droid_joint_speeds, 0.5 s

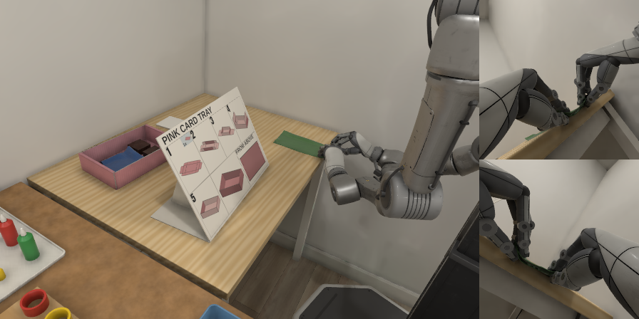R joints -20 -1 -2 70 -23 49 17, 437 -236 12, 84 20 -50, 49 11 86, 0, tips 17 43 135, 28 53 135, 6 55 136, -11 51 132. L joints -5 -3 -54 62 18 38 -21, 418 -155 12, 65 -57 -50, -38 33 -86, 0, tips 17 -42 136, 26 -54 136, 6 -54 136, -11 -51 132. Torso joints 940. Base. Camera -32 847 630, 56 -63 -54, -71 -70 7

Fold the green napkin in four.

[-0.12, -0.01, -0.04, 0.33, -0.12, -0.32, 0.10, 1.00, 0.000, 0.002, -0.002, 0.000, 0.000, 0.000, 0.000, 0.000, 0.000, 0.000, 0.000, 0.000, -0.08, 0.05, 0.02, 0.32, 0.10, -0.26, -0.07, 1.00, 0.000, 0.005, 0.003, 0.001, -0.004, 0.003, 0.000, 0.000, 0.000, 0.000, 0.000, 0.000, 0.002, 0.000, 0.000, 0.000]
